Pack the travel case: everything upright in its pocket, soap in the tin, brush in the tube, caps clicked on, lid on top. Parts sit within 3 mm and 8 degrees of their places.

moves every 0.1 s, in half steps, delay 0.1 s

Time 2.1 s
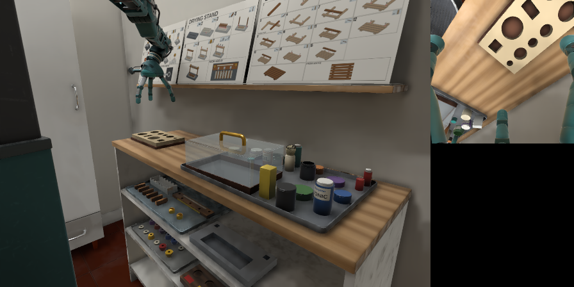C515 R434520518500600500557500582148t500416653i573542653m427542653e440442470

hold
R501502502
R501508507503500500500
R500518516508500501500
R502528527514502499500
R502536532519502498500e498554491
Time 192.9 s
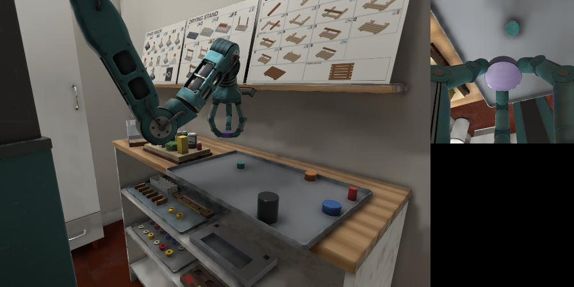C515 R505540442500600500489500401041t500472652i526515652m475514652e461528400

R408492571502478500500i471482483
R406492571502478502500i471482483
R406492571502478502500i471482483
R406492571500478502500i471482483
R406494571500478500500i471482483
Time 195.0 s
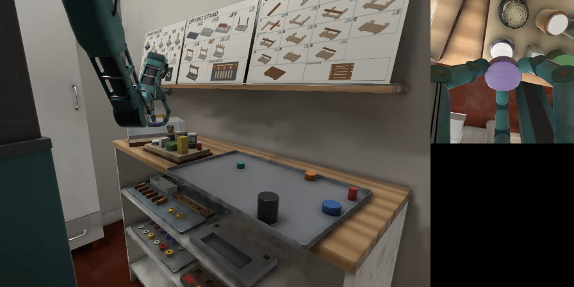C515 R439542496499600500544500410041t500472652i526515652m475514652e440522426

Ri472481483
Ri472481483
Ri472481483
R500502500i472481483
Ri472481484m528484485
R500516500500500498500i472480484
R498542502i472480483
R498564502i472480483
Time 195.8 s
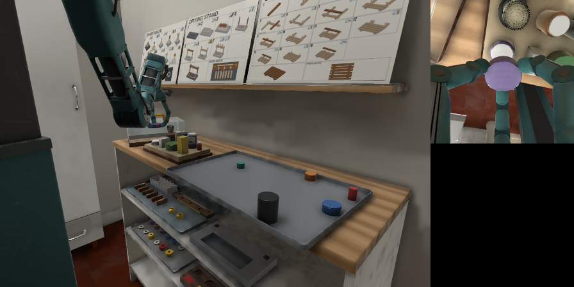C515 R439546496500600500544500410041t500472652i526515652m475514652e439523424

R500568502i472480484
R500556500i472480484
R500538500i472480484
R500520500i472480484
R500510500i472480484
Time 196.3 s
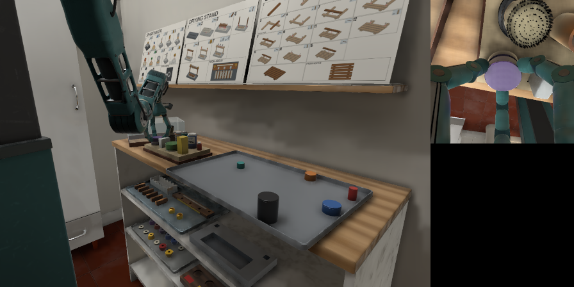C515 R438559496500600500544500410041t500472652i526515652m475514652e439526420

R500506500i472480484
R500510500i472480484
R500516500i472480483
R500520498500500500500i472480483
R500522498t500524489i472480483m528483484
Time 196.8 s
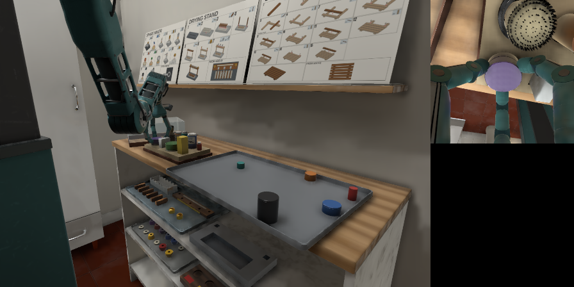C515 R438559496500600501544501410041t500472651i526515651m475514652e439526419

Ri471479483m529483484
R500516500i469482482m530482482
R500508500
R500502500
R500496500
R500496498
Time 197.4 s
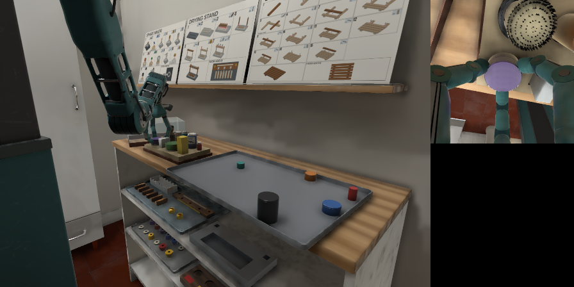C515 R438559496500600501544501410041t500472651i526515651m475514651e439526419

R500496498
hold
R500498500
hold
Rt500513495i483490493m516490493
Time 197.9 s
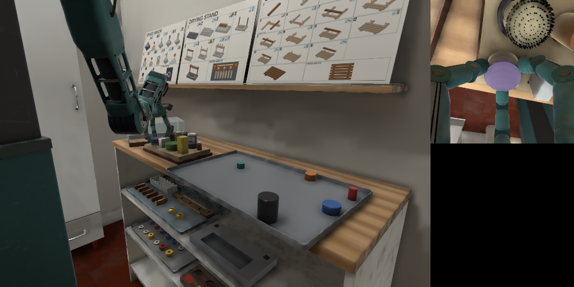C515 R438559496500600500544500410041t500472651i526515651m475514651e439526419

R500504500t500499500i499500500m501500500
Ri501500500m499500500
Rt500499500i501501500m499500500
R500502500t500499500i501501500m499501500
Rt500498500i502501500m498501500
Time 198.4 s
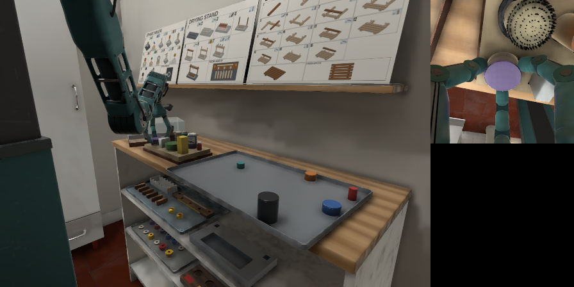C515 R438559496500600500544500410046t500469652i528516652m473516652e439526419

Rt500490500i508504500m492505500
Rt500485500i512507500m488507500
Rt500484500i513508500m486508500
hold
R500498500
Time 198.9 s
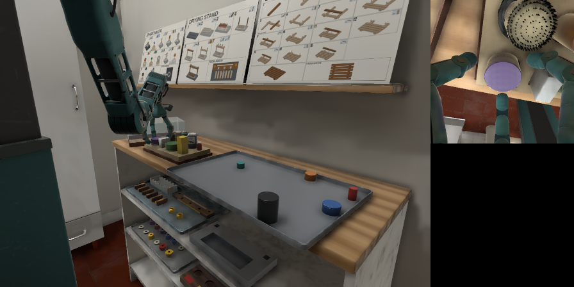C515 R438559496500600500544500410079t500452652i541524652m459524652e439526419

R500494500
R500486500
R500482500
R505474497500502498500
R512466490500506498500
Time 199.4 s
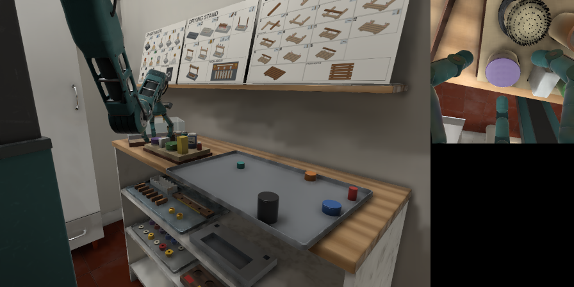C515 R439556496501600501544500410082t500451652i543525652m457525652e439526420

R526452480501514496500
R538436466499520494500
R551430454499524494500
R558436445499528496500
R568452435499532496500
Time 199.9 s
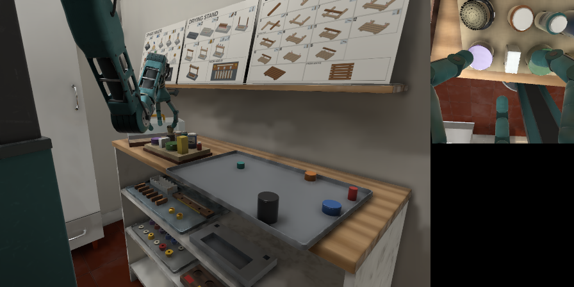C515 R449540486505600501527500404082t500451652i543525652m457525652e442525420

R576464426499534496500
R579478419500534498500
R582488415500534498500
R584496413500534500500
R582502415498534500500
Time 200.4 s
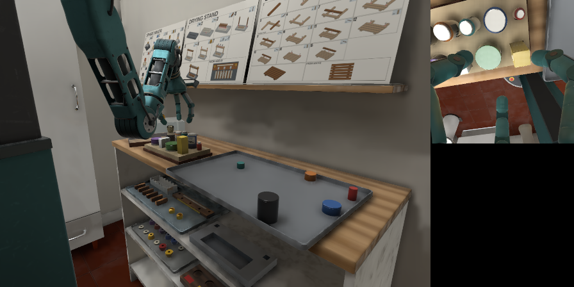C515 R470535466506600501497501400082t500451652i543525652m457525652e447528411

R582508415498536500500
R582512415500534500500
R582514413500534500500
R580516415498534500500
R580516415498534498500
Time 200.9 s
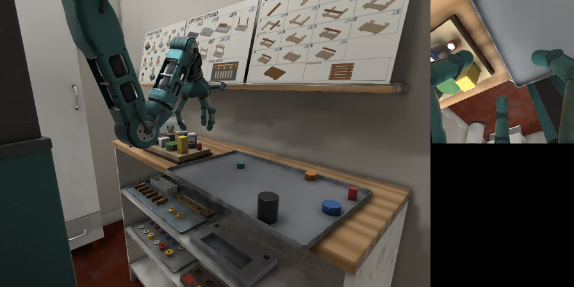C515 R491537444505600499466501406082t500451652i543525652m457525652e451531399

R580518415500532498500
R582520415500532498500
R582522415498534500500
R582524417498534500500
R582524417498534498500
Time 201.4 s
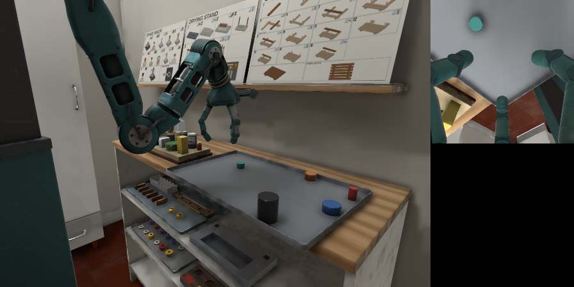C515 R511543422504600498440501420082t500451652i543525652m457525652e454531392

R582524417498534498500
R580524415498534498500
R580526417498532498500
R582526417500534498500
R582526417500534498500
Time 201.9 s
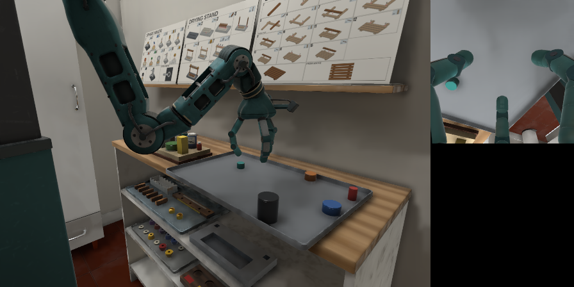C515 R532549400504600497419501441082t500451652i543525652m457525652e461529387

R582528417498534498500
R582528417499534496500
R580528417499534496500
R577528420499532496500
R576528424498532498500
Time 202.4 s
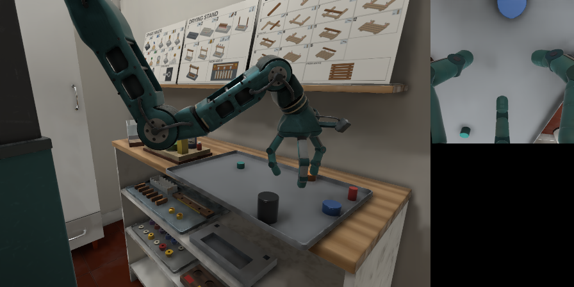C515 R552556378504600496405502468082t500451652i543525652m457525652e473524381

R564524434498528498500
R549518452498520498500
R530510471499512496500
R514504488
hold
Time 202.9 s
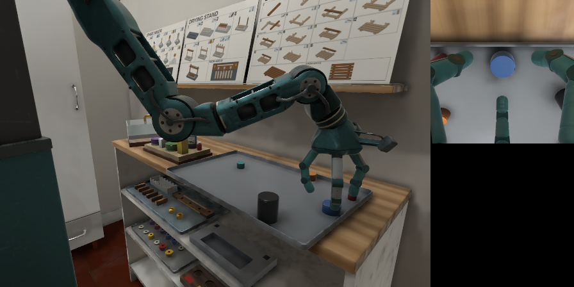C515 R563560367504600495401503484082t500451652i543525652m457525652e480520377

hold
hold
R500512502t500505500i495497500m505497500
R498522502t500511500i490494500m510494500
R496526501498500502500t500512500i490494500m510494500
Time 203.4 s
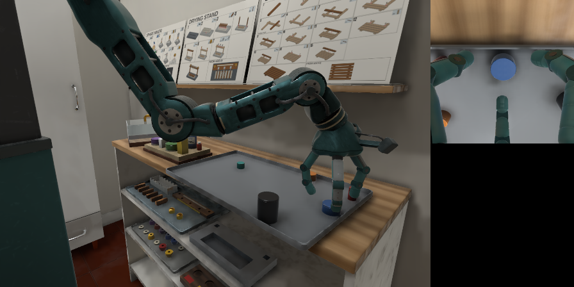C515 R563563367504600495401504484074t500455652i539523652m461523652e479520378

R498522500t500511500i490494500m510494500
R500518500500500500500t500511500i490494500m510494500
R500514500t500511500i490494500m510494500
R500508500t500511500i490494500m510494500
Rt500502499i496498499m504498499
